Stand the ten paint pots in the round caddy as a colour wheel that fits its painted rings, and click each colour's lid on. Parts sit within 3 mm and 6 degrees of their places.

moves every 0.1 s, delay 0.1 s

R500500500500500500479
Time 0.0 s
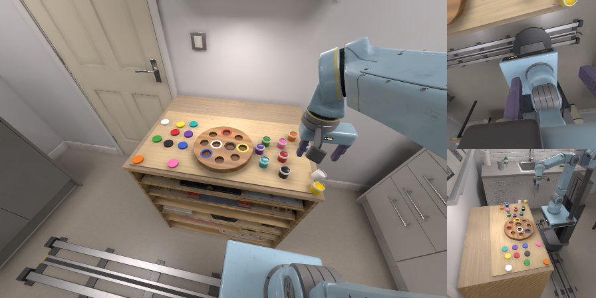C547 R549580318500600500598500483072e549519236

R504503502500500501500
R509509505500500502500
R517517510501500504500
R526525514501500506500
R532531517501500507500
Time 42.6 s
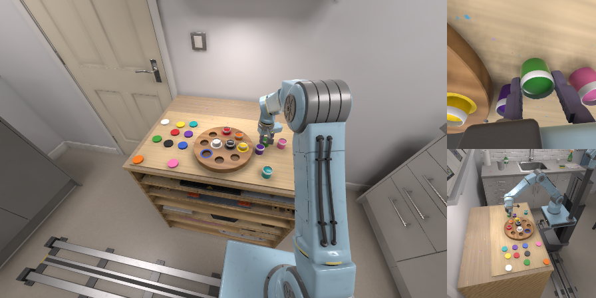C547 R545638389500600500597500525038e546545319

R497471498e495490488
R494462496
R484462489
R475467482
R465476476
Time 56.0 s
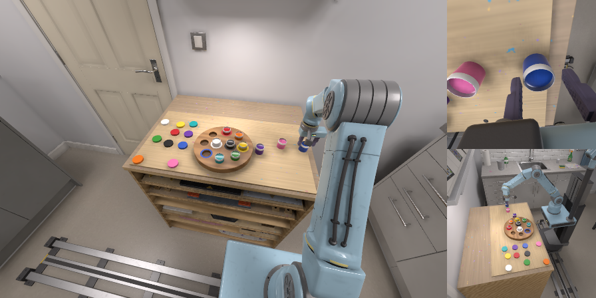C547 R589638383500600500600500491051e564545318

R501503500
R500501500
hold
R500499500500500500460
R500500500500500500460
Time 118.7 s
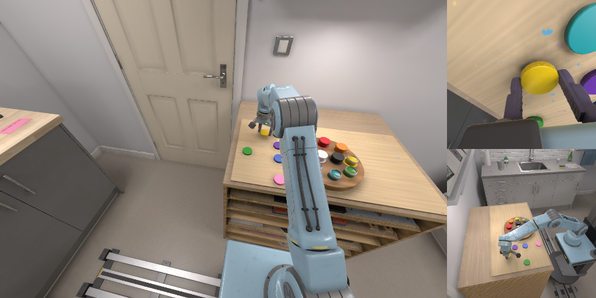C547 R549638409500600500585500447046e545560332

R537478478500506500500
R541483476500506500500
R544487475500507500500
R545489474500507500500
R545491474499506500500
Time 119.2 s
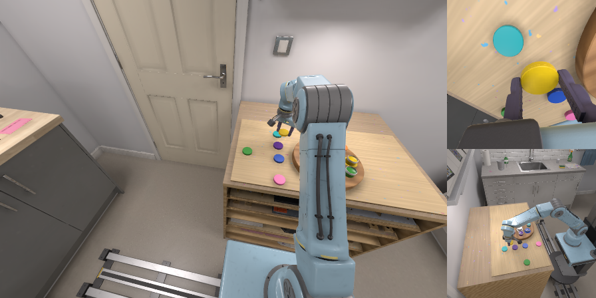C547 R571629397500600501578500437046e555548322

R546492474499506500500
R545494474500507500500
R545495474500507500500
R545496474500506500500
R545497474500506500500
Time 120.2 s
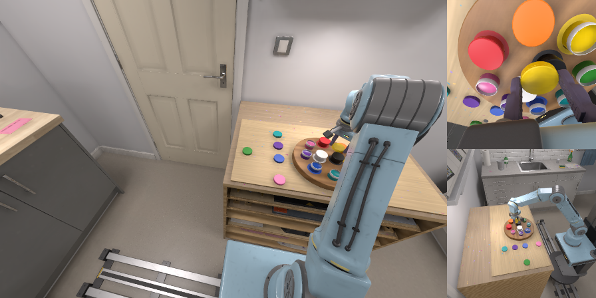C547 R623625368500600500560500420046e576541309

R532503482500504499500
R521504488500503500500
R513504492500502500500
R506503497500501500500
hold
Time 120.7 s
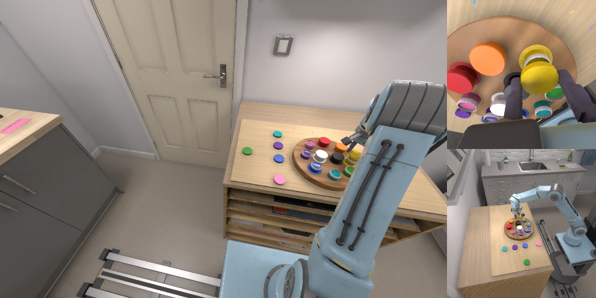C547 R632627363500600500557500418046e581542308

hold
hold
R499506500
R499511500
R499512501
R500510500
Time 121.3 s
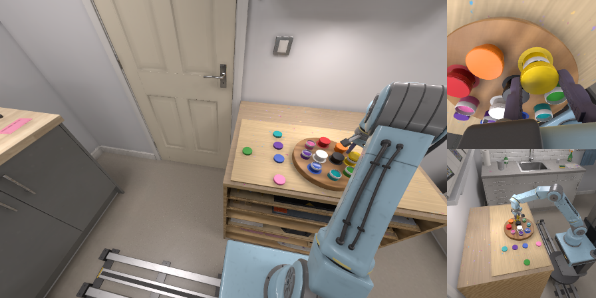C547 R631631363500600500557500418046e582543309

R500509500
R500508500
R500507500
R500509500
hold
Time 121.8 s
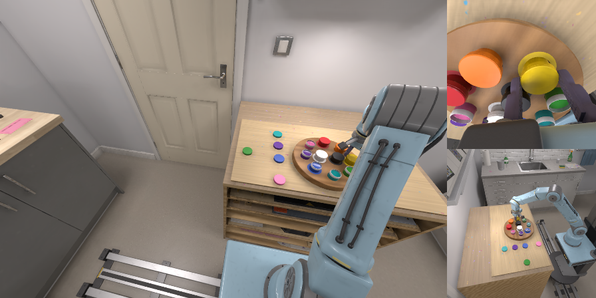C547 R632633363501600500557499418046e582544311

hold
R500504500
R500501500501500501511
R500500500
hold
hold
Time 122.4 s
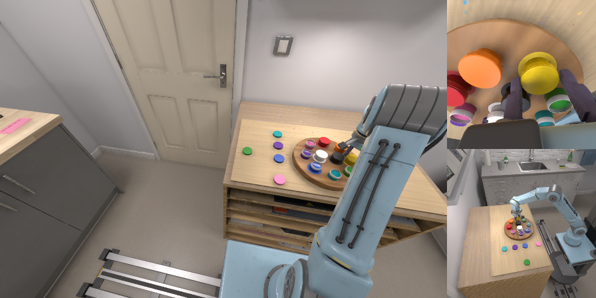C547 R632633363500600500557500418057e582544310

R500498500
R500491501
R498482501
R492479502500499500500
R484481503500498500500
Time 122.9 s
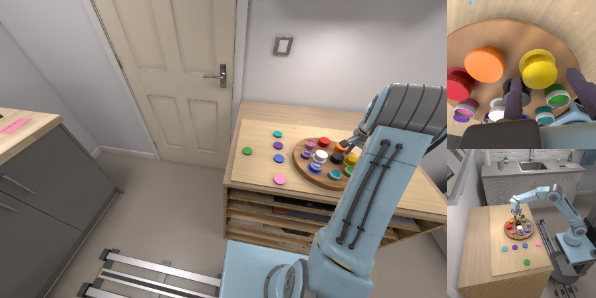C547 R631628363500600501557500418057e580542308

R470488506499497500500
R456495508499495500500
R447500510500494500500
R445502510500494500500
R444504510500494500500
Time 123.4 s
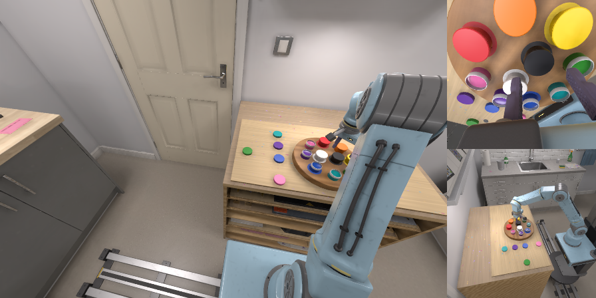C547 R610624367500600500563500422057e568536305

R444506510500493500500
R445506509500493500500
R445506510500494501500
R446507510500494501500
R445508510500494500500
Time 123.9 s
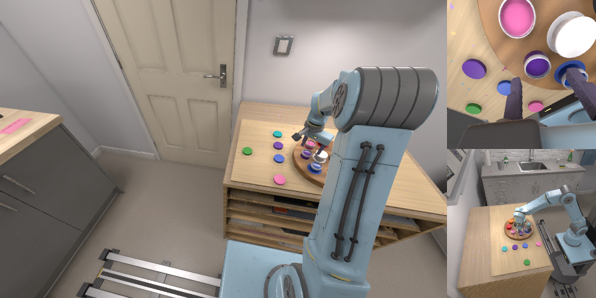C547 R577627373500600500573500431057e556535305

R444508510500494500500
R446508510500494500500
R446509510500493500500
R446509510500493500500
R446510510500494500500
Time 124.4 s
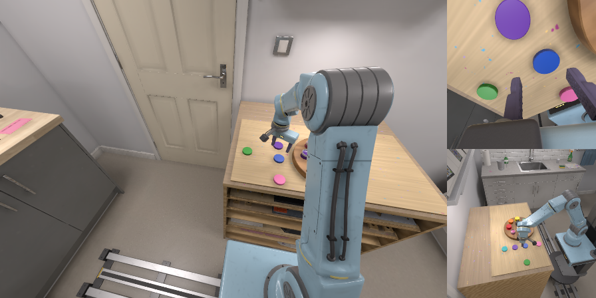C547 R547632378500600500581500441057e544537309

R447511510500494500500
R452511509500494500500
R460510507500495500500
R473509505e484508505
R484507503500498501500e489506503
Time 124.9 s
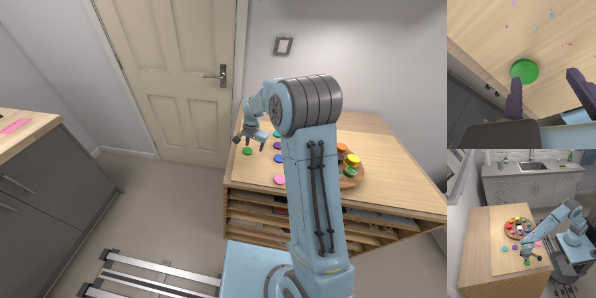C547 R524637381501600500586499448057e533543313

R493504501e496503502
hold
R500500500
hold
R500501500
R500505500
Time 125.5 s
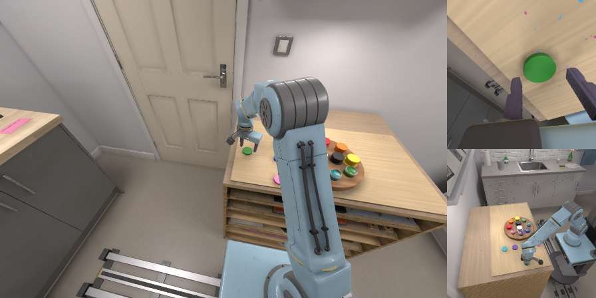C547 R521638382500600500586500449057e532543314

R500509500
R500511500
R500511500
R500508500
R500505500
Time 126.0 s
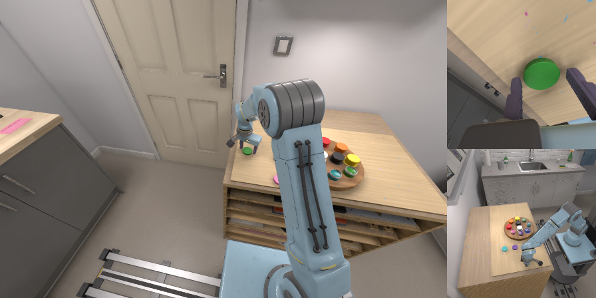C547 R521643382500600499586500449057e531545316

hold
hold
R500499500501500500460
R500499500501500500460
R500500500500500500460
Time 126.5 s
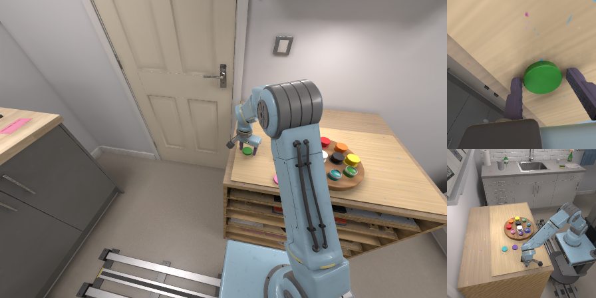C547 R521644382500600501586501449050e531545316

R500501500500500500460
R500501500500500500490
R500501500500500500490
R501499500500500500490
R502493499
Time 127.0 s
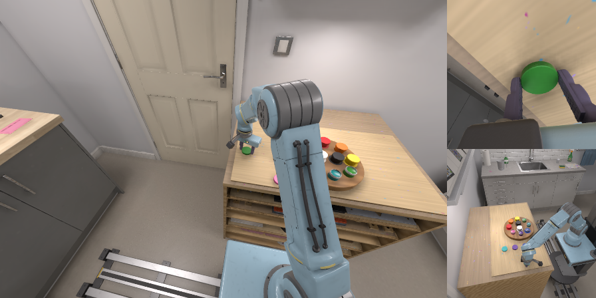C547 R522644382500600500586500449045e531545316

R507486497
R521483492
R535483487
R545484483
R548486482
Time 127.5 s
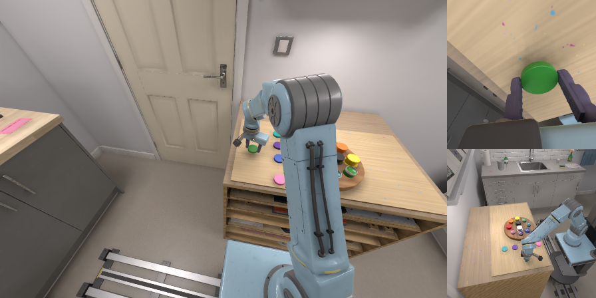C547 R533636378500600501586501449045e539538309

R550487482
R551488481
R551490481
R551491481
R551492481
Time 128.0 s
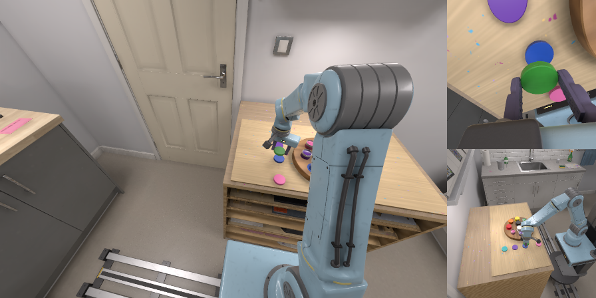C547 R560630368500600501586500449045e551532300

R551492481
R551493481
R551493481
R551494481
R551496481
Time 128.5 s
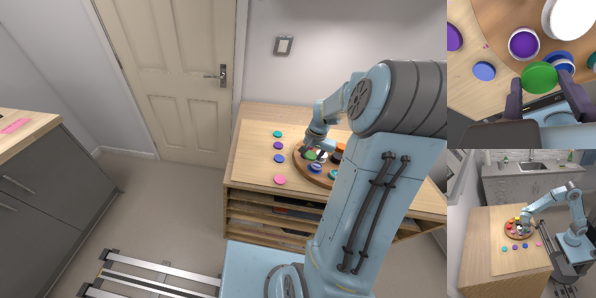C547 R591626357500600501586500449045e562529295

R552497481
R551498481
R544501483
R537504486
R526506491
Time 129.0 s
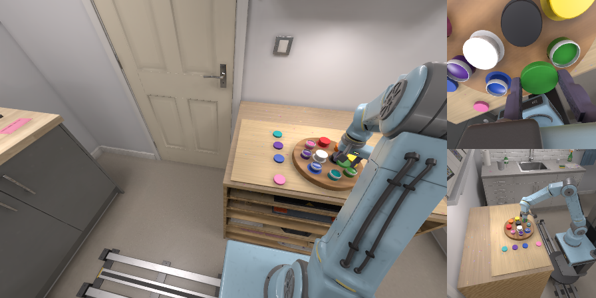C547 R616625348500600501586500449045e573531294

R514506495
R505504498
hold
hold
hold
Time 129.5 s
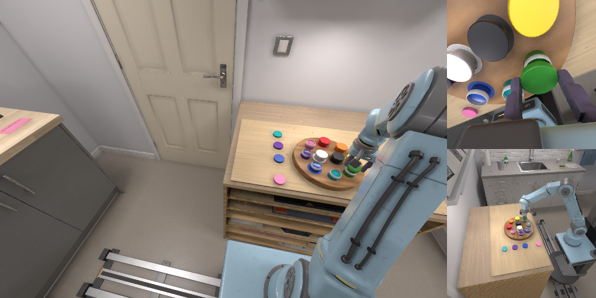C547 R620627346500600501586500449045e575532294

R501502500
R503505500
R503506500
R501505500
R499507500
R500509500
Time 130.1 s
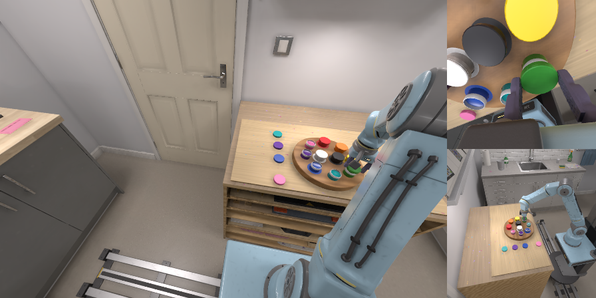C547 R621630346500600501586500449045e576533296

R500509500
R500508500
R500507500
R500508500
R500508500
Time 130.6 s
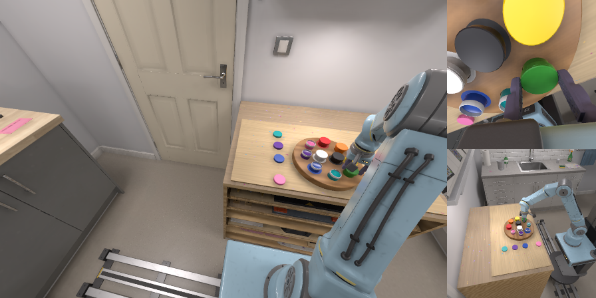C547 R621633347501600500586499449045e577533297

hold
hold
R500504500
R500501500500500502512
R500500500
hold
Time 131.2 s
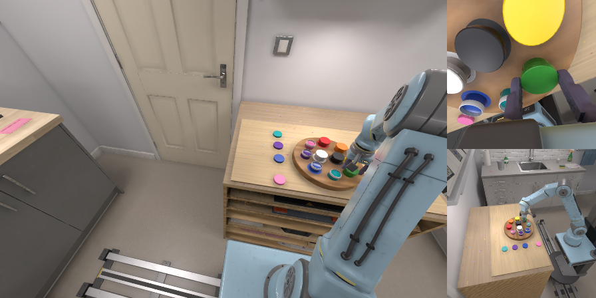C547 R621632346500600500586500449057e577533297

hold
R500498500
R500491500
R498482502
R494478506
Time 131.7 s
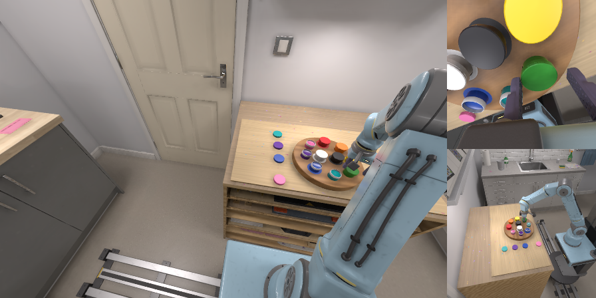C547 R620629347500600500586500449058e576532295

R489479513
R480486525
R470493536
R465499542
R464501543
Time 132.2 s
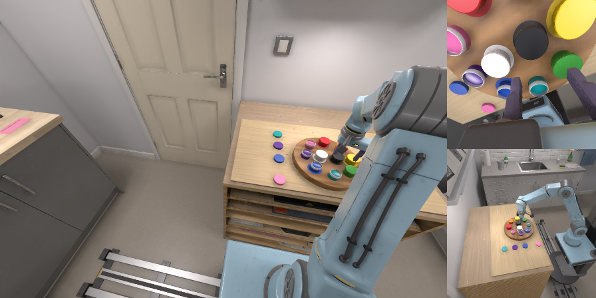C547 R606622364500600500586500449058e570533300

R463504543
R463505544
R464506543
R463508543
R463510543
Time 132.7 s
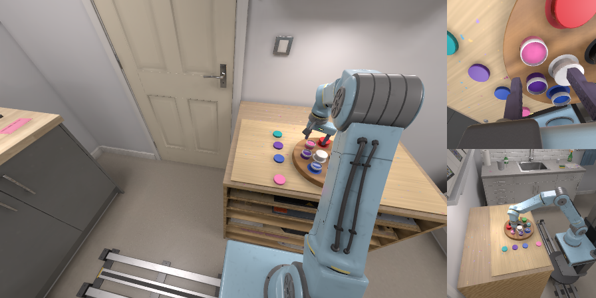C547 R588625385500600500586500449058e563542314

R465511543
R465513543
R465516541
R469518536500500499500
R475519529
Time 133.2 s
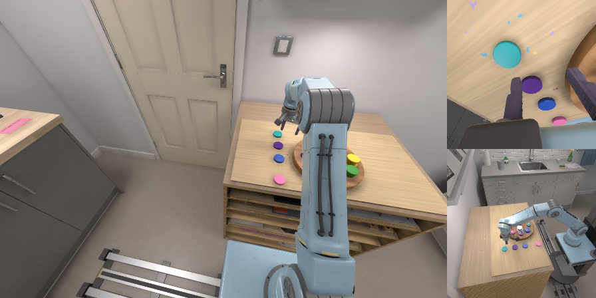C547 R569632406500600499586500449058e555557330

R485517518
R493513509
R498507503
hold
hold
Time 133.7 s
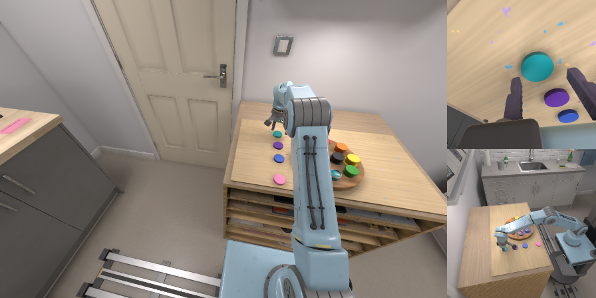C547 R565638412500600500586500449058e553563334

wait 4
R501500500
hold
hold
hold
R499504502
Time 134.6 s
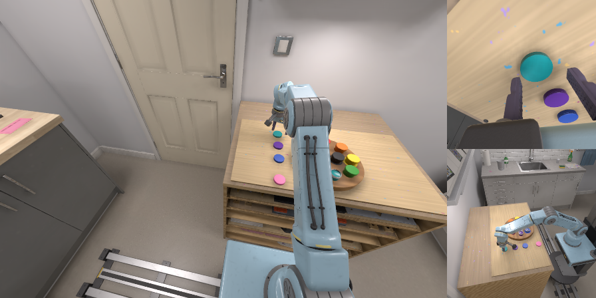C547 R565638412500600500586500449058e553563334

R498509503
R498513502
R500513501
R500509500
R500505500
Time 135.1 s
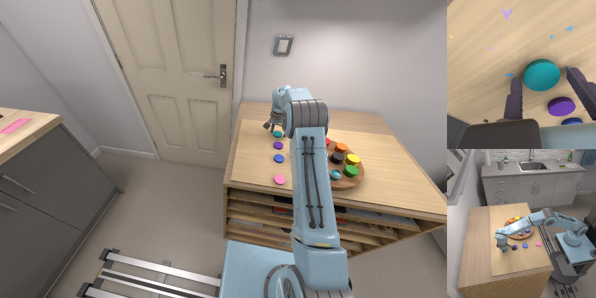C547 R564644412500600500586500449058e553566336

hold
hold
R500500500500500500460
R500500500500500500460
R500500500500500500460
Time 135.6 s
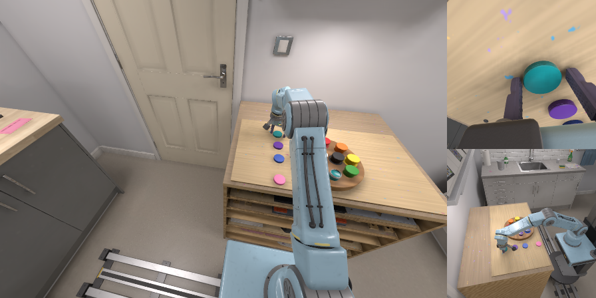C547 R564644412500600500586500449047e553566336

R500500500500500500460
R500500500500500500490
R500500500500500500490
R500498500500500500490
R501491499
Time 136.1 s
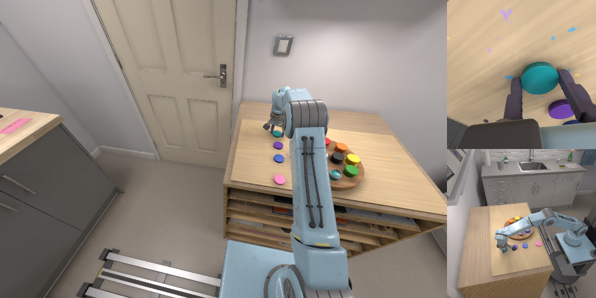C547 R564644412500600500586500449046e553566336

R503482496
R509475484
R516473470
R522476460
R525481455
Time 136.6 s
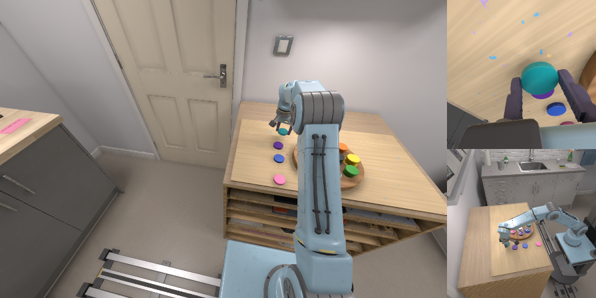C547 R572631399500600500586500449046e556552326

R525486453
R526488452
R526491452
R527493451
R527495451500500501500
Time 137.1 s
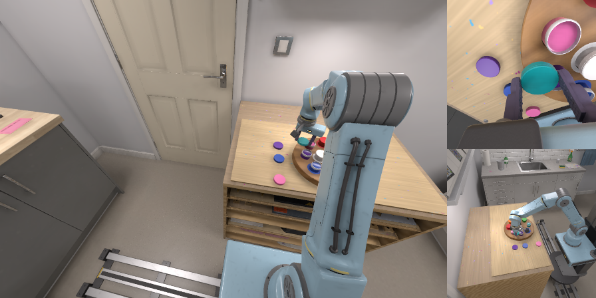C547 R587626373500600500586500449046e561536307

R526496452
R526498452
R526499452
R523501458
R520503464
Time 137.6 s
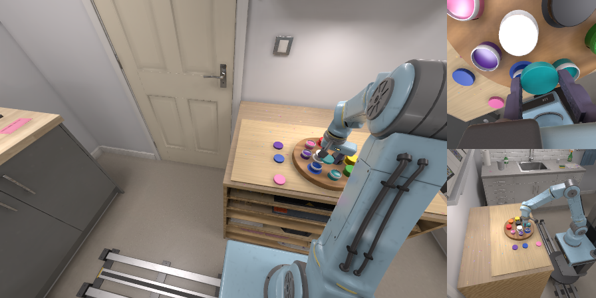C547 R599625350500600501586501449046e565528291

R514505475
R508505486
R503503494
hold
hold
